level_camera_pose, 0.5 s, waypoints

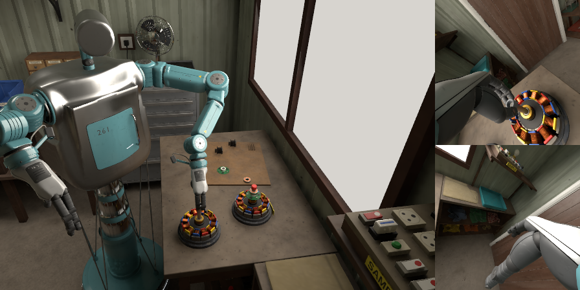R -344 523 513, 0 100 0, 79 0 -62, 96, tips 15 -12 123, 21 106 124, 4 106 125. L -49 811 862, 2 100 0, -27 1 96, 15, tips 15 -32 124, 23 -61 125, 7 -62 125. Base. Camera 960, 1 54 84, 100 -2 0
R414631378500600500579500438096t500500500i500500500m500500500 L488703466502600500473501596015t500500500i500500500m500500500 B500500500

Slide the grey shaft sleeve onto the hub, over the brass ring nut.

L488712466502600500473501596000t501490498i499504498m500505497
